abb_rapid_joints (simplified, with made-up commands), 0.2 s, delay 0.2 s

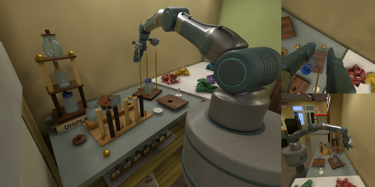R joints -3 59 39 11 66 144, 842 80 262, 25 18 -95, 58 -82 0, 38. Torso joints 197. Base. Camera -227 411 453, 87 -27 -41, -32 -95 -6
MoveAbsJ [-2.7,59.1,39.4,10.6,66.2,144.3], v10, fine, tool0;
g_MoveTo 37.8;
Set_torso [196.9];
Set_base [0.0,0.0,0.0];

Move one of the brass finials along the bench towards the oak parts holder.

MoveAbsJ [-2.9,61.5,45.5,10.8,57.8,144.1], v300, fine, tool0;
Set_base [0.1,0.0,0.0];
